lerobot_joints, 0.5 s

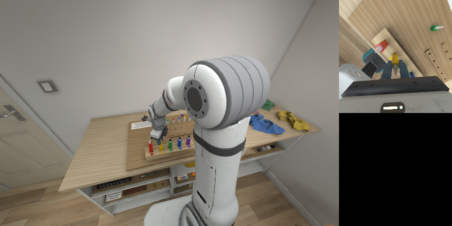R joints -16 8 127 -1 45 -42, 431 101 141, 1 -1 -100, 85 -53 1, 20. Torso joints 494. Base. Camera 8 133 679, 77 -16 -62, -20 -98 0
{"j1.pos": -15.5, "j2.pos": 7.7, "j3.pos": 126.6, "j4.pos": -0.7, "j5.pos": 45.3, "j6.pos": -41.8, "grip.pos": 18, "t1.pos": 494.4, "forward.pos": 0.0, "left.pos": 0.0, "turn_left.pos": 0.0}

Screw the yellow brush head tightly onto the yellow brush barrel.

{"j1.pos": -15.3, "j2.pos": 7.9, "j3.pos": 126.7, "j4.pos": -0.3, "j5.pos": 45.0, "j6.pos": 24.6, "grip.pos": 0, "t1.pos": 494.3, "forward.pos": 0.1, "left.pos": 0.0, "turn_left.pos": 0.0}
